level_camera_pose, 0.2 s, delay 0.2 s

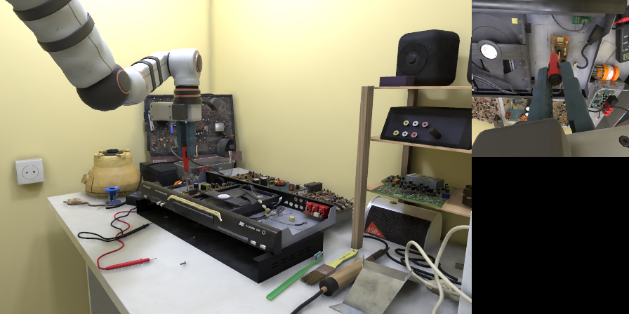R -115 151 859, 1 100 0, -89 0 46, 14. Camera 1070, 0 19 98, 100 0 0
R471538465501600500411500546014

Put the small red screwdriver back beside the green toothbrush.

R471537464500600500416500554005
